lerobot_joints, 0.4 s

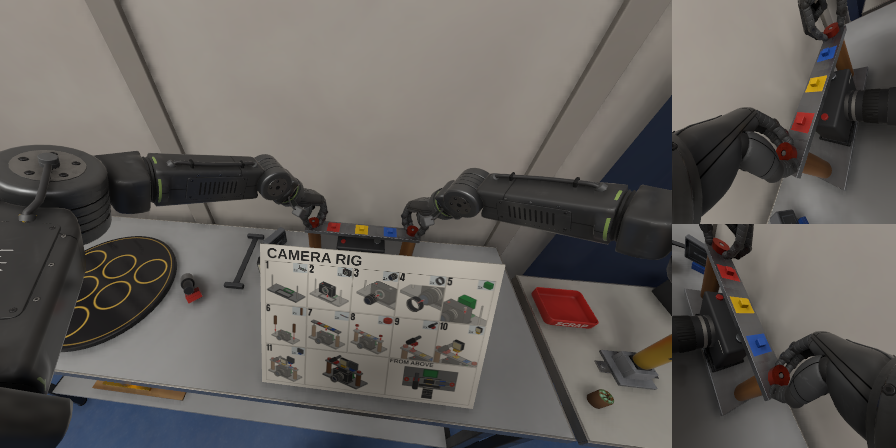R joints 96 35 -116 83 82 -35 25, 625 -130 949, -2 -2 -100, 86 51 -2, 20, tips 12 24 104, 20 57 105, 5 56 105, -8 33 51, -18 33 46. L joints 97 33 -117 81 93 -33 11, 625 120 948, -2 2 -100, -79 62 2, 19, tips 14 -25 104, 20 -55 105, 5 -59 105, -8 -34 51, -17 -33 46. Torso joints 754. Base. Camera 137 9 1428, 71 8 -70, 11 -99 0
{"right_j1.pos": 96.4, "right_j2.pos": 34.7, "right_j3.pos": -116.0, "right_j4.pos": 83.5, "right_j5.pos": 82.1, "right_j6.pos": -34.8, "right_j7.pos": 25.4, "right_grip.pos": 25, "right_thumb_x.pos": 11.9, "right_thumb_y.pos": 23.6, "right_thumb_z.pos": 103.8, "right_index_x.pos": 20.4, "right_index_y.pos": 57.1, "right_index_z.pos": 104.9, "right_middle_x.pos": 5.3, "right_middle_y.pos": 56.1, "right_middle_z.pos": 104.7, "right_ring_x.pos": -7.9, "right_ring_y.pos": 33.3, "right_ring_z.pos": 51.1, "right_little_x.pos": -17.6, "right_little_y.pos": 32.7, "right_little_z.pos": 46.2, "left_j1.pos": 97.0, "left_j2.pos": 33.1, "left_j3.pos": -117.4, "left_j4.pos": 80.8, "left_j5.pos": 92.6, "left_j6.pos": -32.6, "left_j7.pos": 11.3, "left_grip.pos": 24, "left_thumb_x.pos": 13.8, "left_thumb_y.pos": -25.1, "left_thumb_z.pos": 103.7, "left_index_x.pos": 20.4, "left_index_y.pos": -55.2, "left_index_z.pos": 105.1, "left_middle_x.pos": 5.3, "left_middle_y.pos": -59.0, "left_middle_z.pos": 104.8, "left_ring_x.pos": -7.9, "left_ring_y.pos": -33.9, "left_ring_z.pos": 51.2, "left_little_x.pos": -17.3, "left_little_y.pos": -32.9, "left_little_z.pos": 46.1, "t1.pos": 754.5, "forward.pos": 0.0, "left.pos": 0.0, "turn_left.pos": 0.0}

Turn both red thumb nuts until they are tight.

{"right_j1.pos": 96.0, "right_j2.pos": 29.1, "right_j3.pos": -114.8, "right_j4.pos": 88.0, "right_j5.pos": 56.3, "right_j6.pos": -57.6, "right_j7.pos": 83.2, "right_grip.pos": 7, "right_thumb_x.pos": 15.0, "right_thumb_y.pos": 38.2, "right_thumb_z.pos": 99.7, "right_index_x.pos": 19.0, "right_index_y.pos": 48.3, "right_index_z.pos": 102.8, "right_middle_x.pos": 5.2, "right_middle_y.pos": 47.1, "right_middle_z.pos": 101.4, "right_ring_x.pos": -7.9, "right_ring_y.pos": 33.2, "right_ring_z.pos": 48.6, "right_little_x.pos": -17.6, "right_little_y.pos": 32.7, "right_little_z.pos": 44.2, "left_j1.pos": 83.5, "left_j2.pos": 29.3, "left_j3.pos": -95.3, "left_j4.pos": 58.3, "left_j5.pos": 121.7, "left_j6.pos": -57.1, "left_j7.pos": -59.9, "left_grip.pos": 5, "left_thumb_x.pos": 12.9, "left_thumb_y.pos": -38.5, "left_thumb_z.pos": 100.2, "left_index_x.pos": 18.3, "left_index_y.pos": -46.1, "left_index_z.pos": 102.7, "left_middle_x.pos": 5.2, "left_middle_y.pos": -51.1, "left_middle_z.pos": 102.8, "left_ring_x.pos": -7.9, "left_ring_y.pos": -33.8, "left_ring_z.pos": 48.7, "left_little_x.pos": -17.5, "left_little_y.pos": -32.9, "left_little_z.pos": 43.9, "t1.pos": 754.7, "forward.pos": -0.1, "left.pos": 0.0, "turn_left.pos": 0.0}
